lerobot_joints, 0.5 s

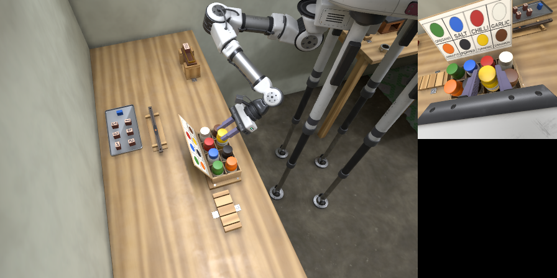R joints -11 102 -104 135 -140 96 118, 470 424 923, 68 44 -59, 54 -84 0, 36. Torso joints 620. Base. Camera 356 1015 1755, 15 -55 -82, -96 -26 0
{"j1.pos": -11.3, "j2.pos": 102.0, "j3.pos": -103.7, "j4.pos": 135.4, "j5.pos": -140.0, "j6.pos": 96.4, "j7.pos": 118.2, "grip.pos": 32, "t1.pos": 620.1, "forward.pos": 0.0, "left.pos": 0.0, "turn_left.pos": 0.0}

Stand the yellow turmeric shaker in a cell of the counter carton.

{"j1.pos": -13.0, "j2.pos": 99.7, "j3.pos": -109.5, "j4.pos": 134.2, "j5.pos": -144.8, "j6.pos": 95.6, "j7.pos": 121.0, "grip.pos": 46, "t1.pos": 619.7, "forward.pos": 0.0, "left.pos": 0.0, "turn_left.pos": 0.0}
